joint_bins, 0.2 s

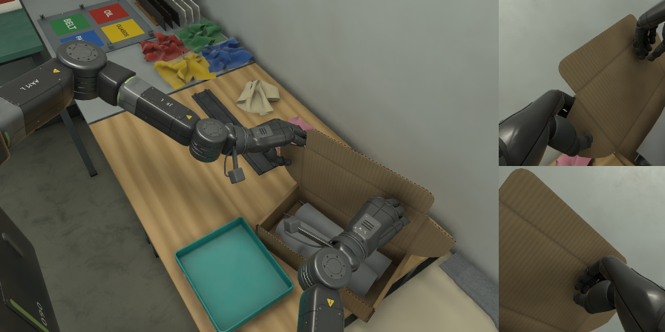R joints 50 33 -60 90 -14 -39 72, 663 -123 187, 70 12 -71, 69 12 71, 4, tips 15 37 125, 21 56 125, 4 56 126, -12 57 122, -27 59 110. L joints 82 39 -102 97 -1 -44 96, 622 106 178, 55 -15 -82, -79 21 -57, 30, tips 15 -25 124, 21 -69 125, 4 -69 125, -13 -70 122, -28 -71 109. Torso joints 381. Base. Camera 204 -342 841, 36 55 -76, 84 -54 0

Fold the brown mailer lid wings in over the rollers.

128 128 128 128 128 128 128 10 128 128 128 128 128 128 128 128 128 128 128 128 128 128 128 128 126 129 125 129 131 127 79 128 128 128 128 128 128 128 128 128 128 128 128 128 128 128 128 128 128 128
